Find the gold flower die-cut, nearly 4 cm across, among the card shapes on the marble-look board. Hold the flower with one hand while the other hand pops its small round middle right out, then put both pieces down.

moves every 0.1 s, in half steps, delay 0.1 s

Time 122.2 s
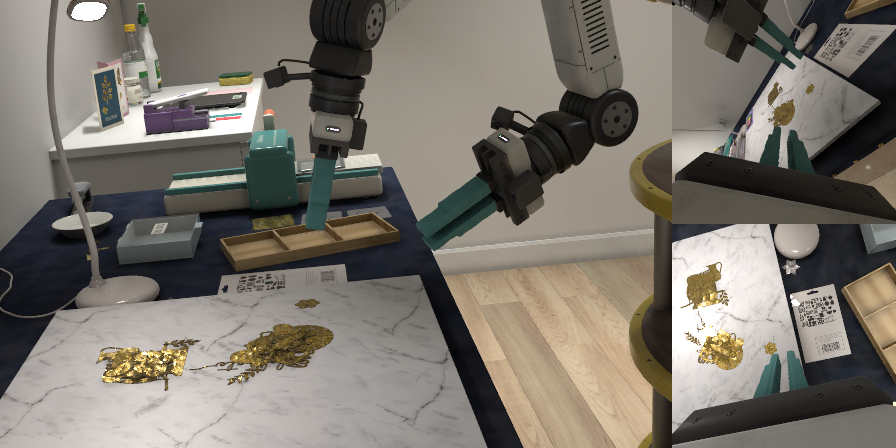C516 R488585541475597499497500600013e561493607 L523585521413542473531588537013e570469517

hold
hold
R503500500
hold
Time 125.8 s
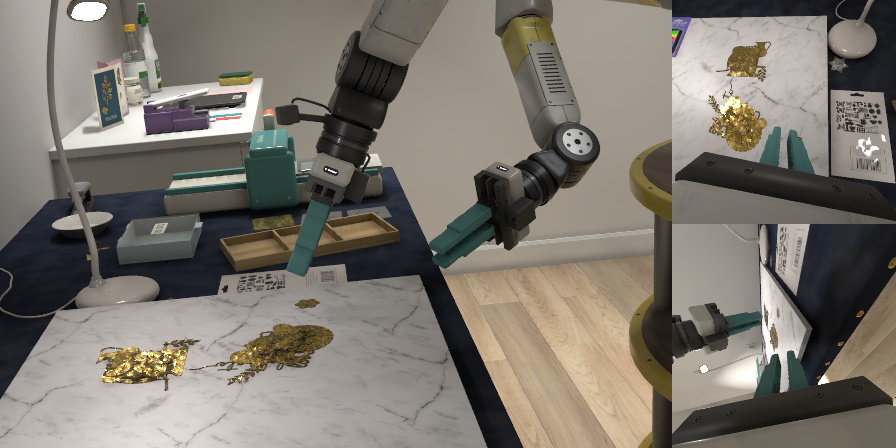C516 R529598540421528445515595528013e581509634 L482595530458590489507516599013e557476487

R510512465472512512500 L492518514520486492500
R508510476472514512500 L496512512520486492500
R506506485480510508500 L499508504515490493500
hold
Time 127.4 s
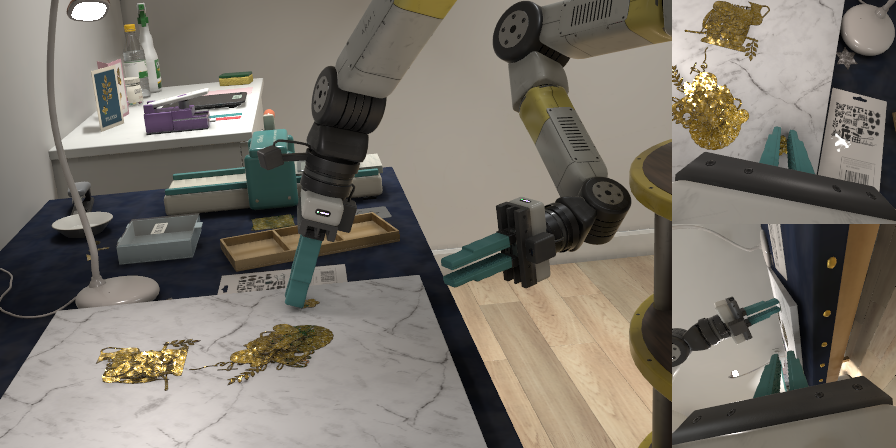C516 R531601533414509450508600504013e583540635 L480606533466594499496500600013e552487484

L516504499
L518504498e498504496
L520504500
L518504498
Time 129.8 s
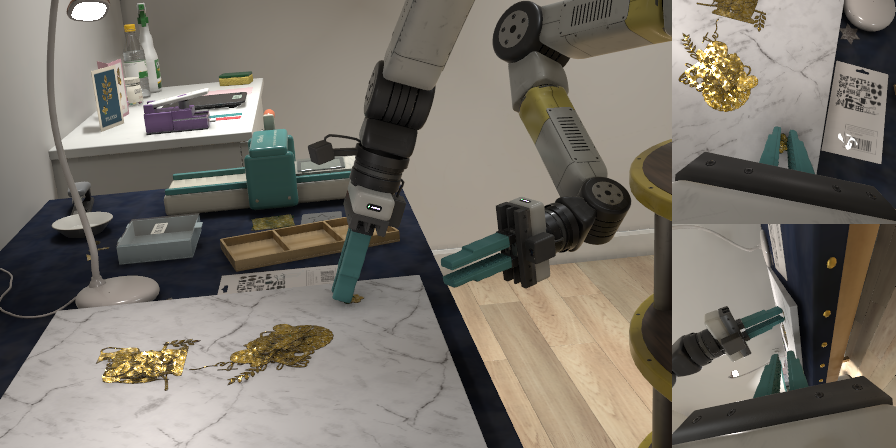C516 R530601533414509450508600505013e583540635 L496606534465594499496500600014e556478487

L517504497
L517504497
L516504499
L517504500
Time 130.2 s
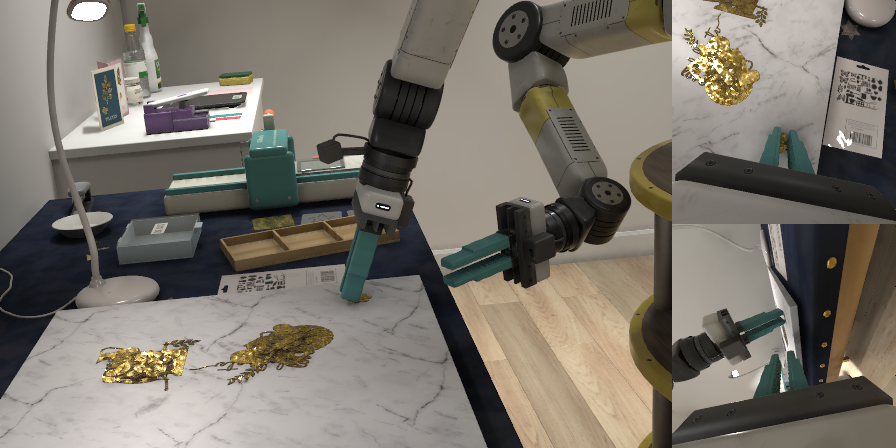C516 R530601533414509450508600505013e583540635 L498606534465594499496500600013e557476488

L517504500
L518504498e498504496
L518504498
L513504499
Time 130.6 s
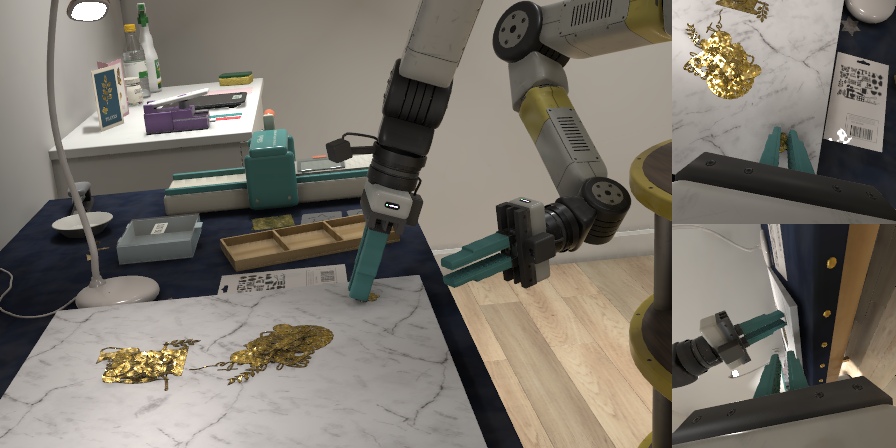C516 R530601533414509450508600504013e583540635 L501606534465594499496500600013e558475488

L508504499
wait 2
L508504499
L513504499
L516504499
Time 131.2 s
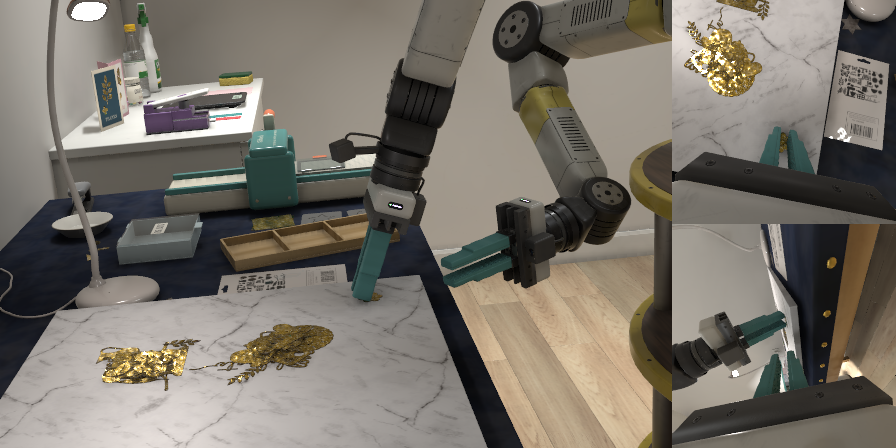C516 R530601533414509450508600505013e583540635 L502606534465594499496500600013e558475488

L517504500
L518504498
L518504498
L518504498
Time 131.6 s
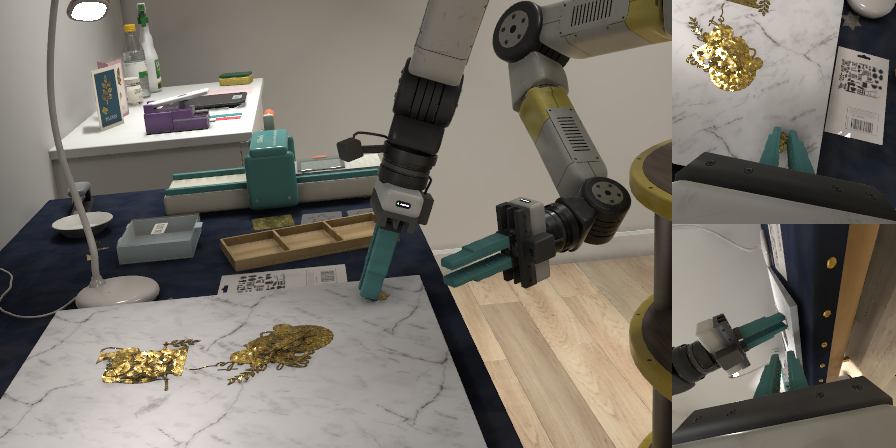C516 R530601533414509450508600504013e583540635 L505606535465594499496500600013e559473489

L517504500
L516504499
L517504497
L518504498
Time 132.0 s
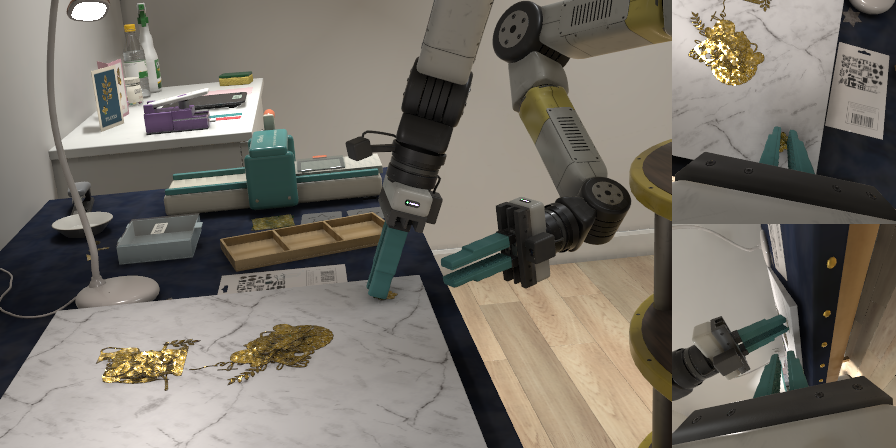C516 R530601533414509450508600504013e583540635 L507606535465594499496500600014e559472489

L517504500
L517504500
L518504498
L517504497
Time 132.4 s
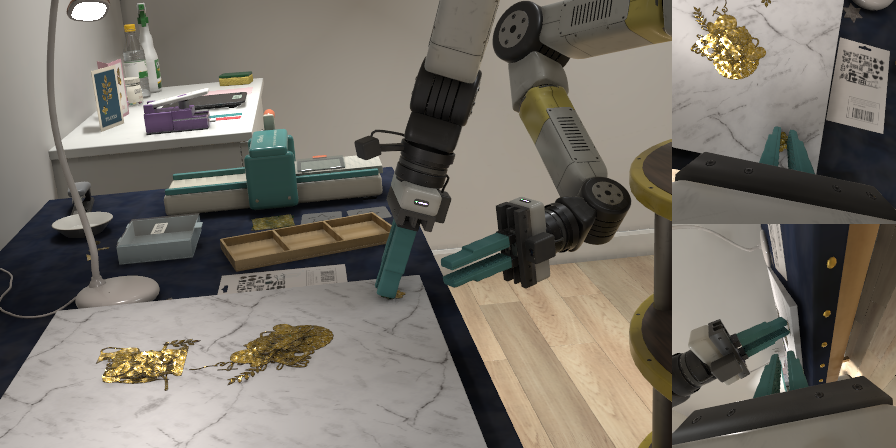C516 R530601533414509450508600505013e583540635 L510606535465594499496500600014e560471490

L516504499
R501502498 L517504500
R501506498 L518504498
R501510498 L518504498
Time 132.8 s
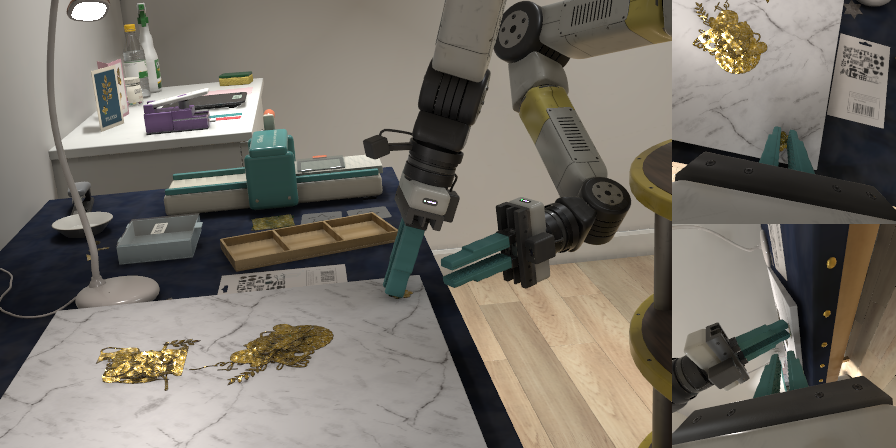C516 R530601533414509450508600505013e583540635 L513606535466594499496500600014e561470491

R501512498 L516504499
R501512498 L517504500
R501512498 L518504498
R500510497 L518504498
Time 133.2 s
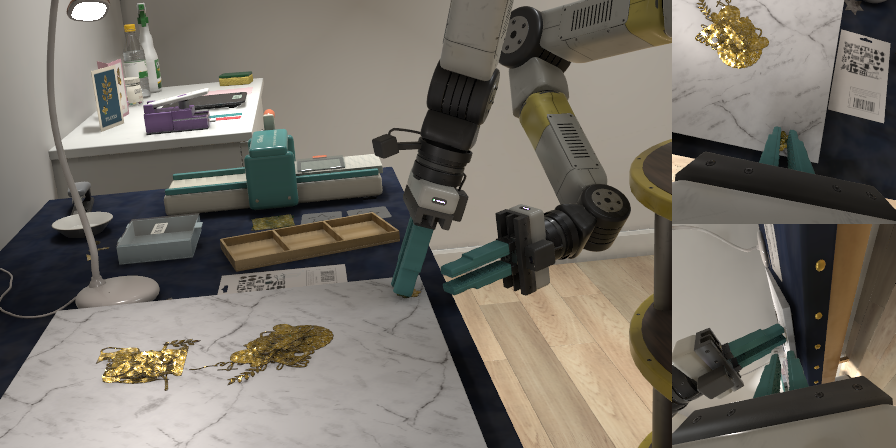C516 R530604533414509450508600504013e583543635 L516606535465594499496500600013e562469491

R500508497 L516504499
R501506498 L517504500
L517504500
R501500498 L513504499
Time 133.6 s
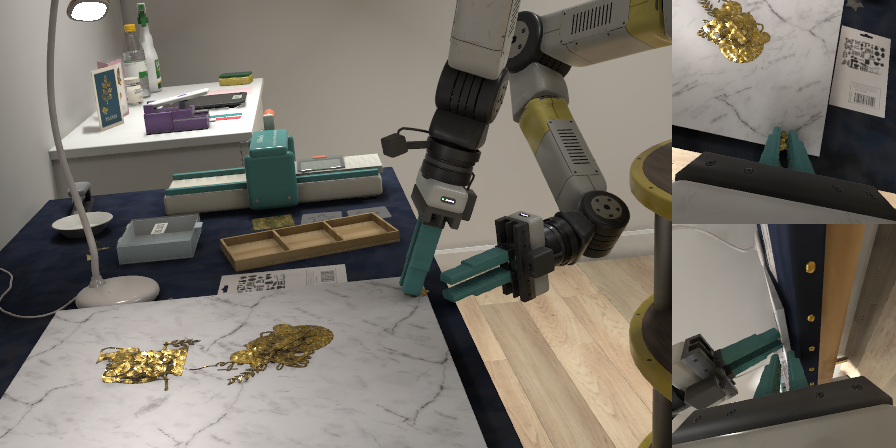C516 R530606533414509450507600504013e583544634 L518606535465594499496500600013e562468492

R501500498
hold
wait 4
R504496498
hold
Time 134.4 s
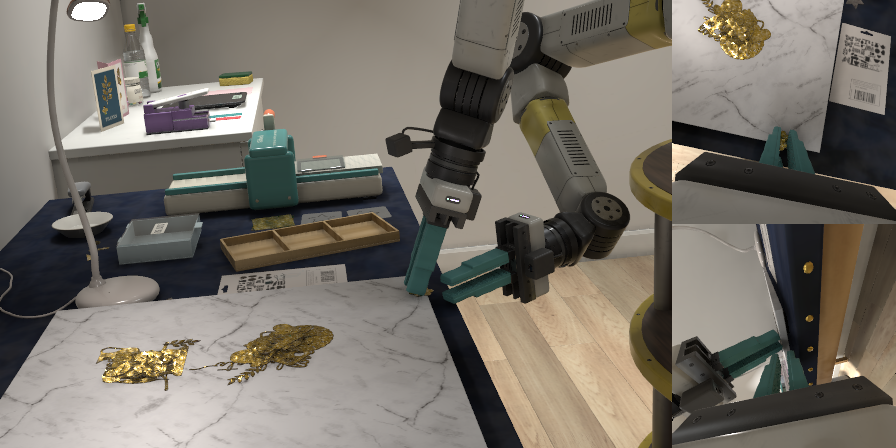C516 R530606533414509450508600504013e583544634 L520606535466594499496500600014e562468492

hold
hold
R495500496 L502498497
R490500497 L500490497503500500487
R487498498 L496482499516500502500
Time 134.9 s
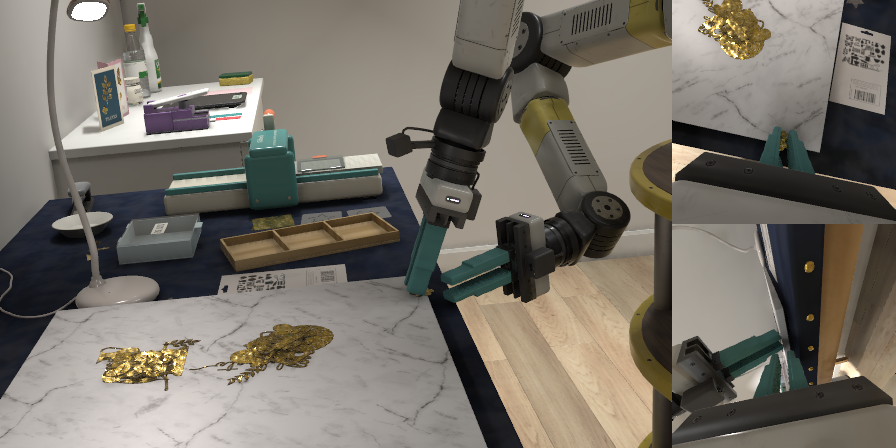C516 R530606533414509450508600504013e583544634 L520606535466594499496500600013e562468492

R488498499 L496478499530500502500e500490431
R491498499 L496478499539500501500
R492498497 L498480503540500502500
R494498498 L498486506539500501500
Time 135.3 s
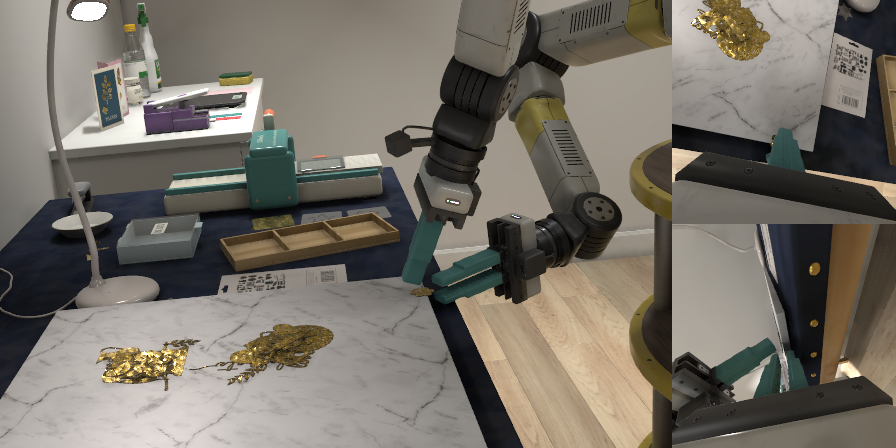C516 R527606533414509450508600505013e582543634 L518602535465592516496481598000e563466479

R496500499 L498490506536500501500
R498500499 L499492502523500502500
hold
hold
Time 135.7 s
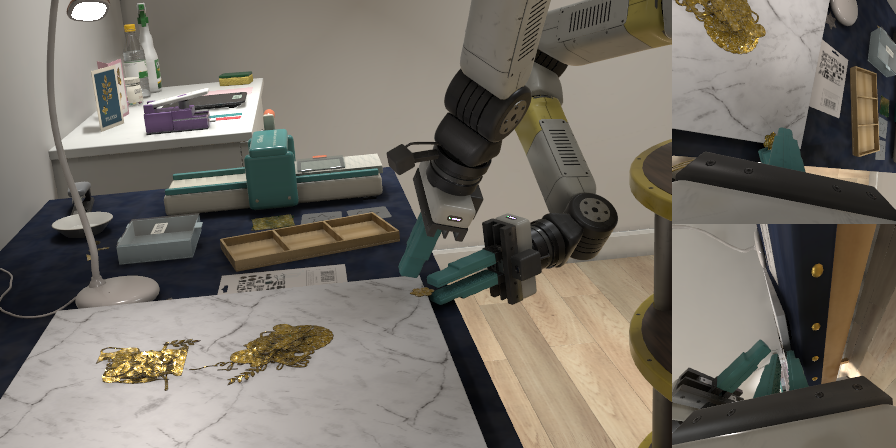C516 R526606533414509450508600505013e582543633 L518600536464586537496459591000e561474456

R503498500500500500487 L502500501502502501500
hold
L501498498
hold
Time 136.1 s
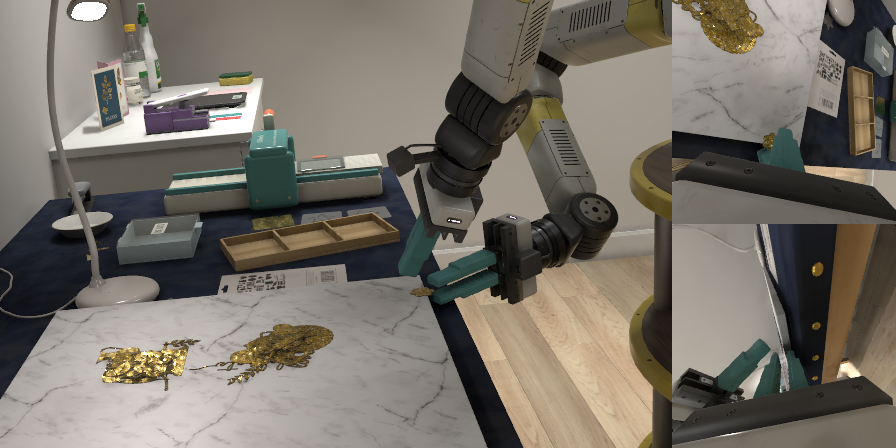C516 R526606533414509450508600504013e582543633 L518600536464585539497457590000e560476455

hold
hold
hold
R498498499
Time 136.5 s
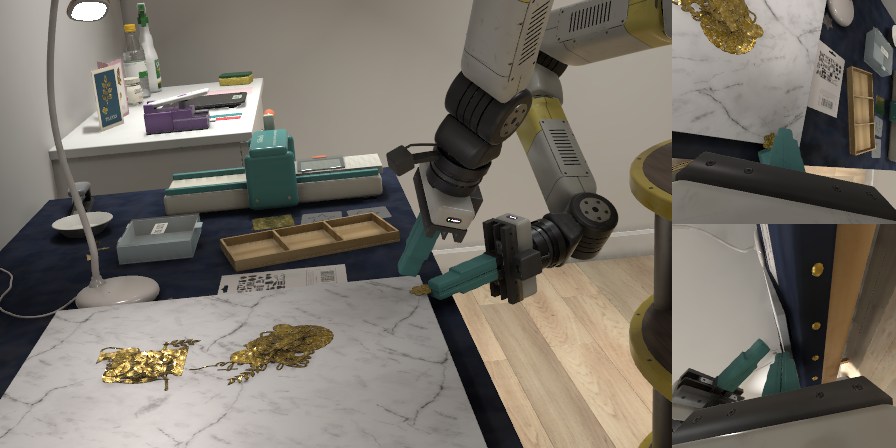C516 R526606533414509450508600504000e582543633 L518600536464585539497457590000e560475455

hold
hold
R501500498
hold
hold
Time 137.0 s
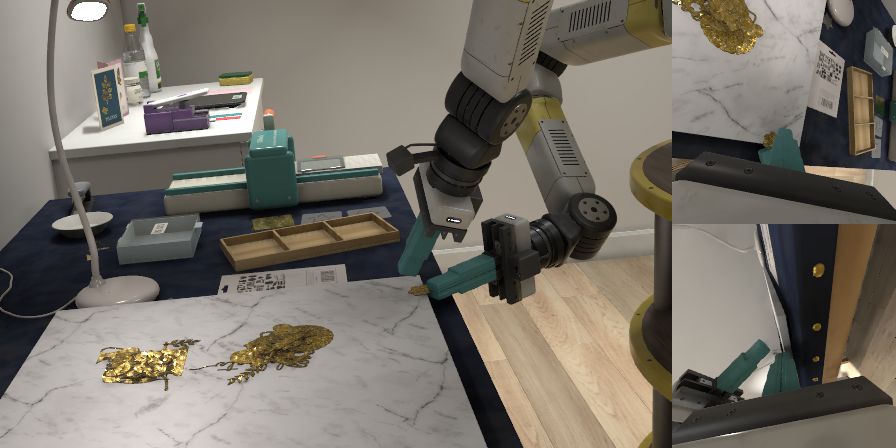C516 R525606533414509450508600504000e581543633 L518600536464585539497457590000e560475455

hold
hold
L504498498
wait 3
L504508498
L504518498
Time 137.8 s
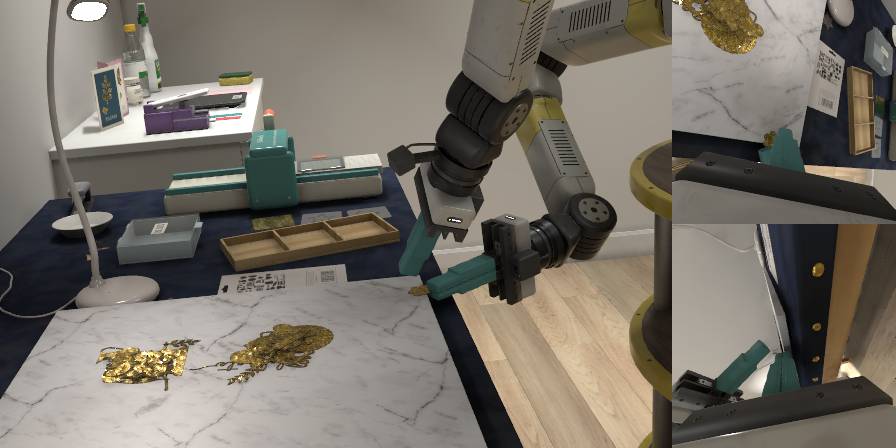C516 R525606533414509450508600504000e581543633 L518600536464585539497457590000e560475455

L506520499
L506514499
L504510498
L501508498
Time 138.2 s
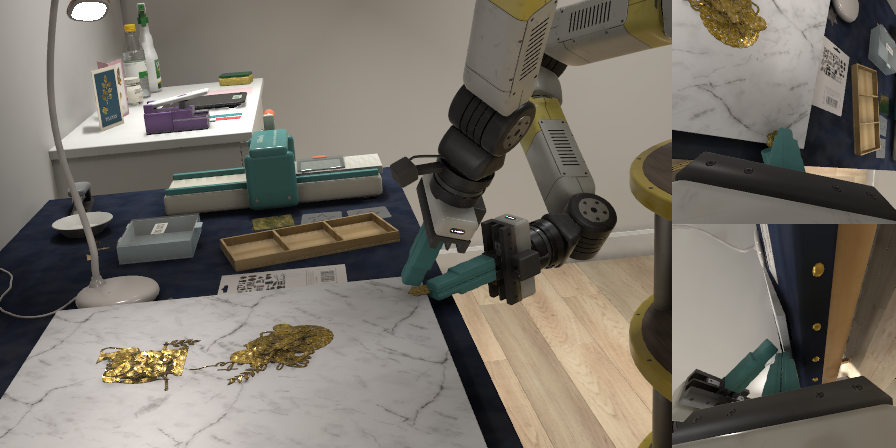C516 R525606533414509450508600504000e581543633 L519603536464585539497457590000e559480453

hold
hold
L503500500
L503498500
L503492500
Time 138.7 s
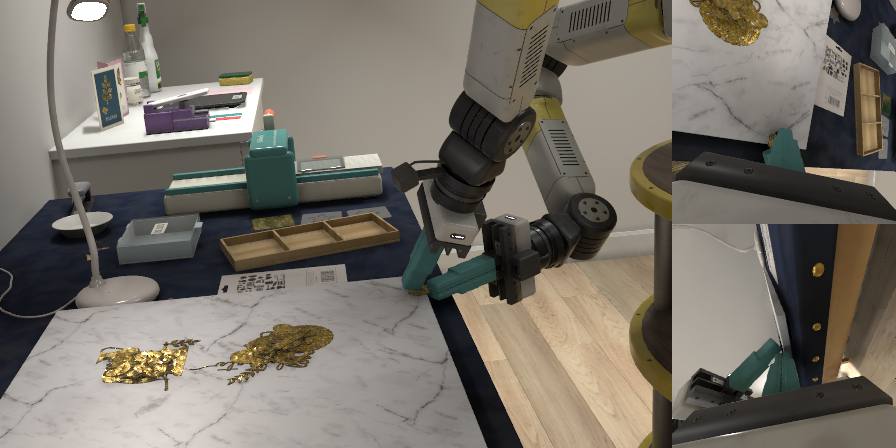C516 R525606533414509450508600505000e581543633 L519605536464585539497457590000e558481453

L501482498
L497474498e512468518
L494470498e514462522
L496478499e509476514
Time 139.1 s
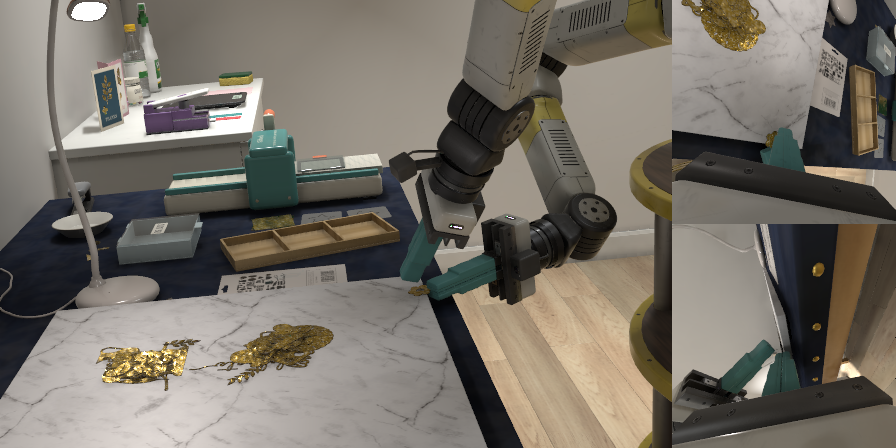C516 R525606533414509450508600504000e581543633 L518601536464585539497457590000e560478454

Le503494507
hold
hold
R503496507 L501482498500498500540
R501494516 L501462496
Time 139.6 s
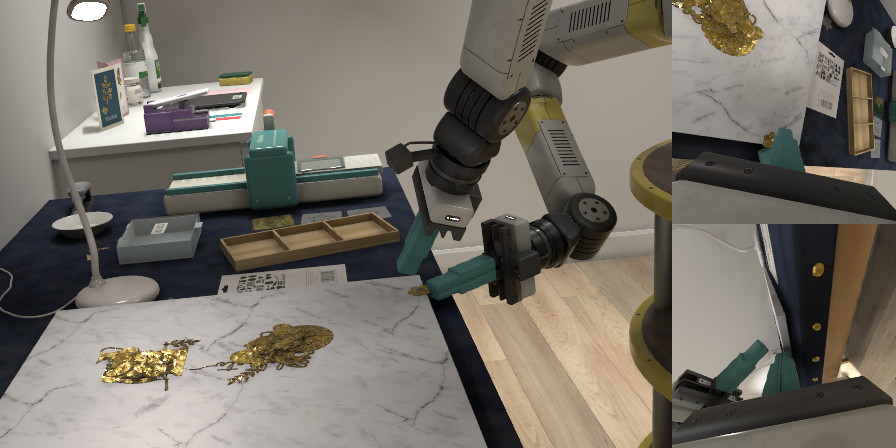C516 R525606533414509450508600504000e581543633 L517599536464585539497457590000e561474455

R501494523 L498448489500500500500
R500496527 L496444482
R500500524 L495446479
R500502520 L496456478
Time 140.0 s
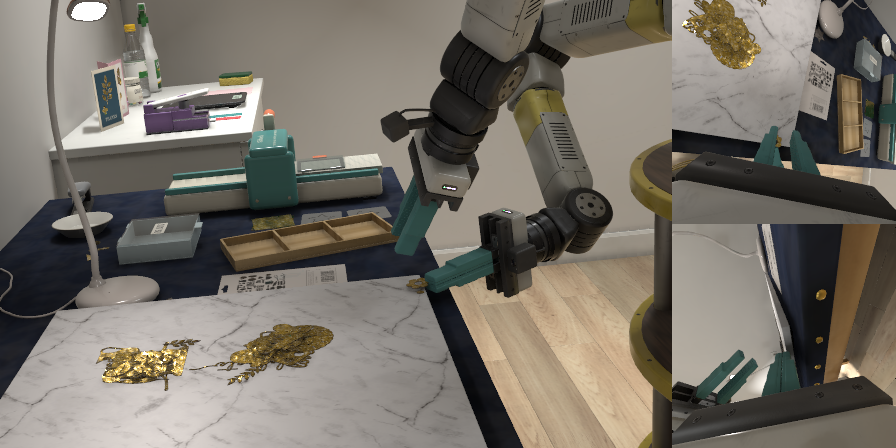C516 R525606538414509450508600505000e584540636 L516588534464585539497457590034e568464458

R502504514 L495470479
R501504508500500500513 L496480485
L497488490
hold
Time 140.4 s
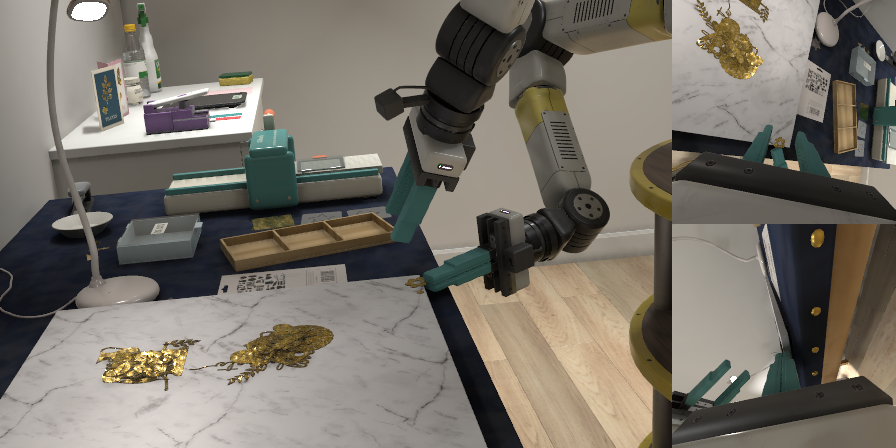C516 R525607541414509450508600504000e585539637 L515582530464585539497457590040e574455461

hold
L504500498
hold
R503500500
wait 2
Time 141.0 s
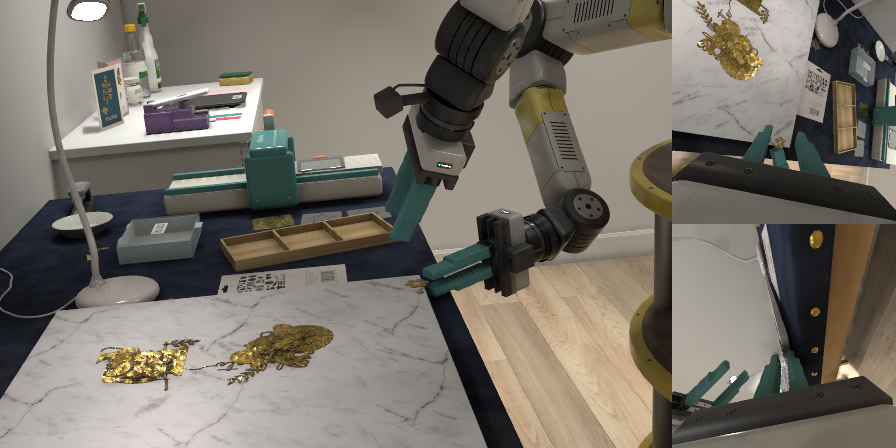C516 R525607541414509450508600504013e585539637 L515581530464585539497457590040e575454462

R510498500
R518498498
R523496499
R523494499
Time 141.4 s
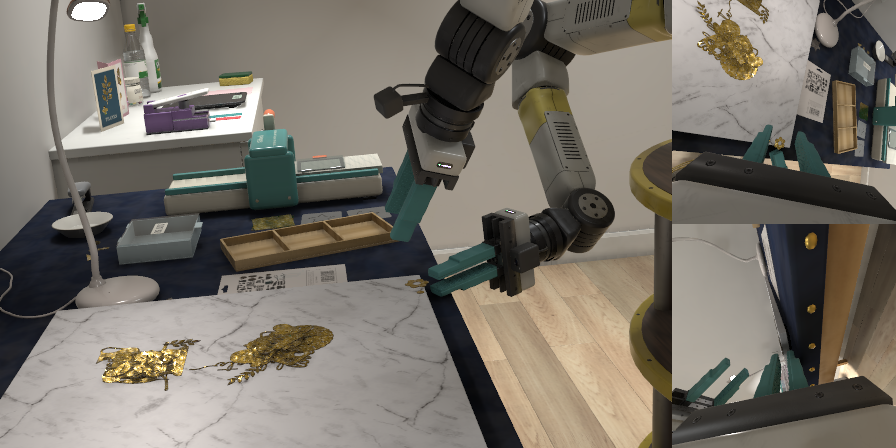C516 R527607541414509450508600504013e586539638 L515582530464585539497457590040e575454462

R520482500
R516464499
R508440499
R504424498500500500517
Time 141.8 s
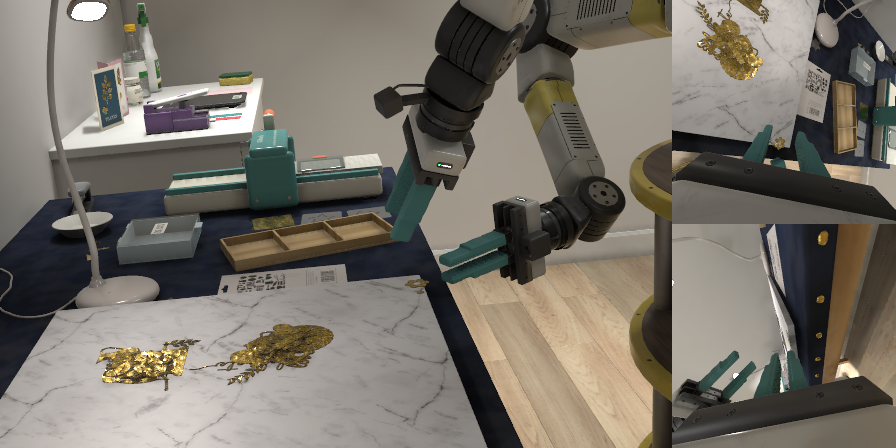C516 R531601541414509450508600504013e588537639 L515582530464585539497457590040e575454462

R500424497
R498436499
R498462499
hold
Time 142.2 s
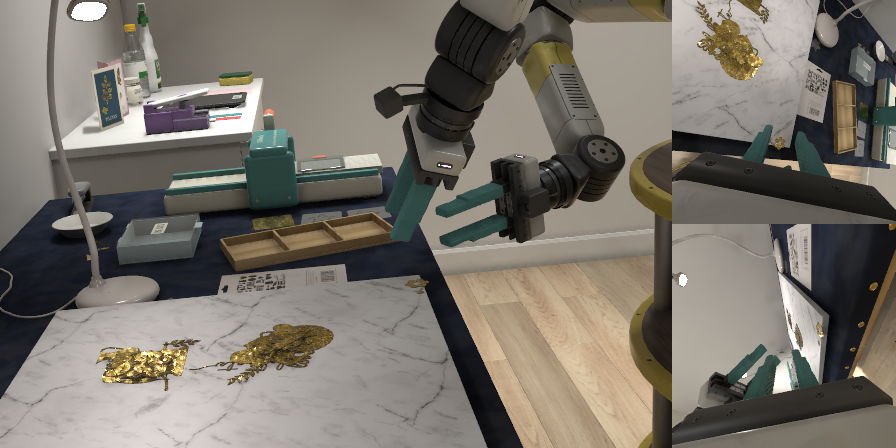C516 R531587541414509450508600505030e588523641 L515582530464585539497457590040e575454462

hold
hold
hold
hold
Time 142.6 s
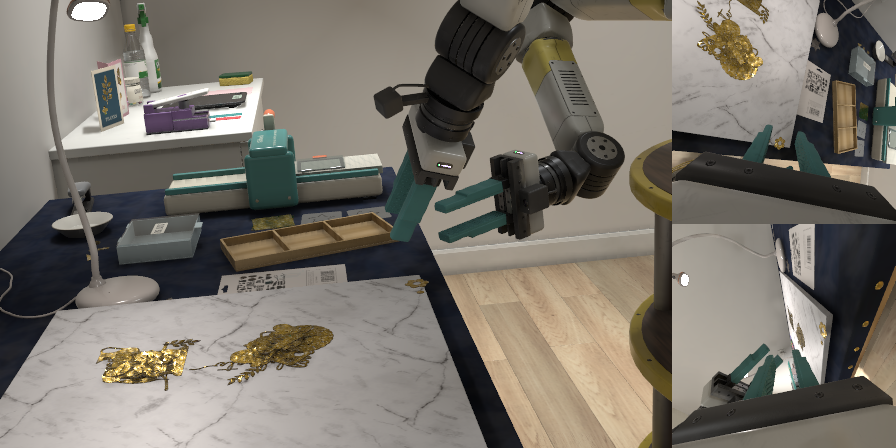C516 R530586541414509450508600504030e589522641 L515582530464585539497457590040e575454462

hold
hold
hold
hold
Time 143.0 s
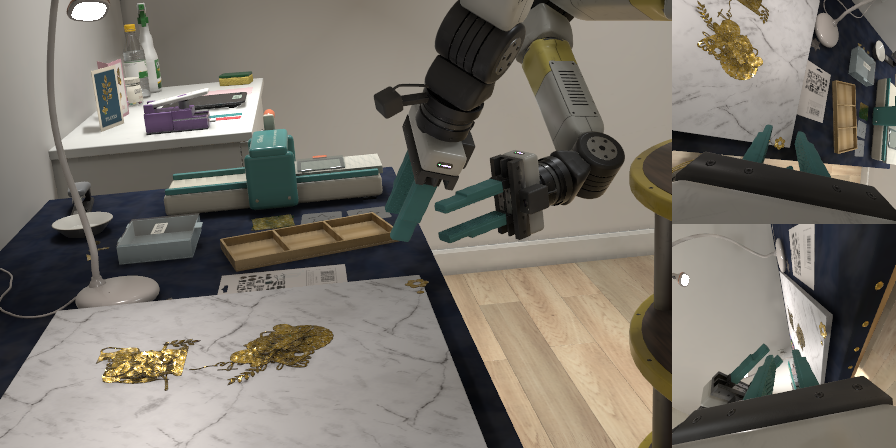C516 R530586541414509450508600504030e589522641 L515582530464585539497457590040e575454462

hold
hold
hold
hold
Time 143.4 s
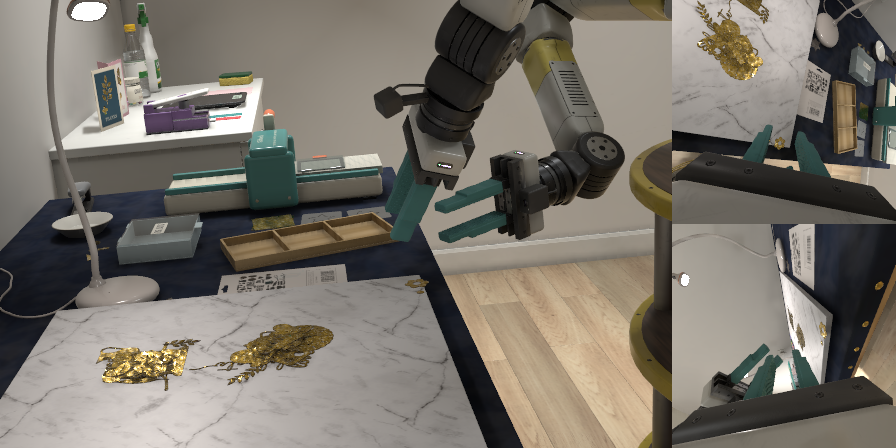C516 R530586541414509450508600504030e589522641 L515582530464585539497457590040e575454462

done
